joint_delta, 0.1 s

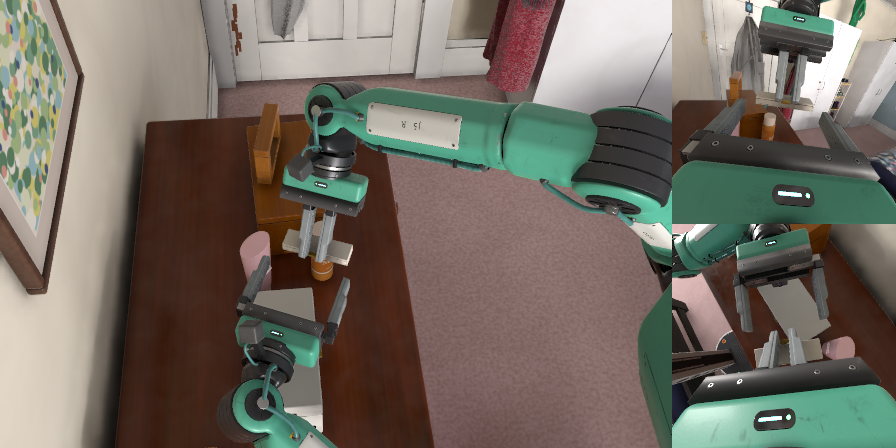R joints 146 -16 146 89 66 82 -112, 646 -231 1380, 19 54 -82, 94 -34 -1, 14. L joints 69 -6 -37 55 -62 74 -64, 661 -199 1362, -34 -94 1, -94 34 0, 110. Torso joints 787. Camera 645 340 2246, -3 -58 -81, -100 4 1

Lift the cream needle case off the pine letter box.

R500500500500500500500486 L499497495504496495505500
